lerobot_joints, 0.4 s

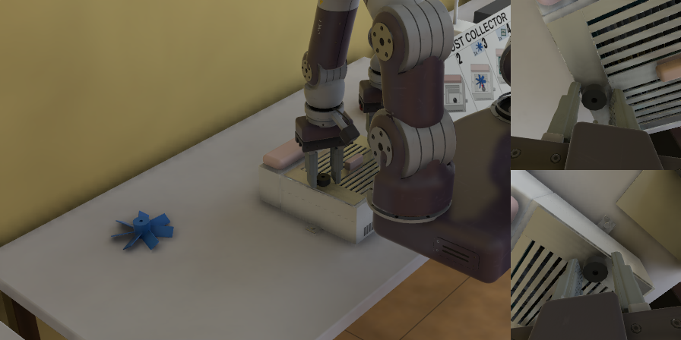R joints -20 7 31 123 0 18 61, 310 -99 102, 1 0 -100, -65 -76 -1, 36. L joints -22 5 34 121 0 19 -10, 309 90 103, 1 0 -100, -52 -85 0, 36. Torso joints 689. Base. Camera -544 1143 924, 60 -62 -51, -73 -68 -4
{"right_j1.pos": -19.9, "right_j2.pos": 7.1, "right_j3.pos": 31.3, "right_j4.pos": 123.4, "right_j5.pos": 0.0, "right_j6.pos": 17.5, "right_j7.pos": 60.6, "right_grip.pos": 39, "left_j1.pos": -21.7, "left_j2.pos": 5.2, "left_j3.pos": 34.4, "left_j4.pos": 120.9, "left_j5.pos": -0.1, "left_j6.pos": 19.1, "left_j7.pos": -9.8, "left_grip.pos": 38, "t1.pos": 688.9, "forward.pos": 0.0, "left.pos": 0.0, "turn_left.pos": 0.0}

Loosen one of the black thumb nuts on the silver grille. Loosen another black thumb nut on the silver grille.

{"right_j1.pos": -20.0, "right_j2.pos": 7.4, "right_j3.pos": 31.1, "right_j4.pos": 123.2, "right_j5.pos": 0.3, "right_j6.pos": 17.9, "right_j7.pos": 113.0, "right_grip.pos": 39, "left_j1.pos": -21.6, "left_j2.pos": 5.2, "left_j3.pos": 34.4, "left_j4.pos": 120.9, "left_j5.pos": -0.2, "left_j6.pos": 19.2, "left_j7.pos": -62.3, "left_grip.pos": 38, "t1.pos": 688.9, "forward.pos": -0.1, "left.pos": 0.1, "turn_left.pos": 0.0}
